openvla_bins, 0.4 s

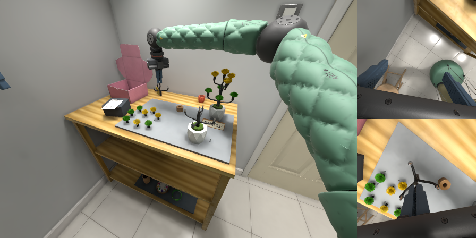R -112 -224 715, -1 82 58, 91 -24 35, 3. L -620 -109 388, 0 82 57, 100 1 -1, 110. Base. Head 1 35. Camera 420, 0 -82 -57

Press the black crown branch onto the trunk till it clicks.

150 129 90 126 176 162 0 128 128 128 128 128 128 255 128 128 128 128 128
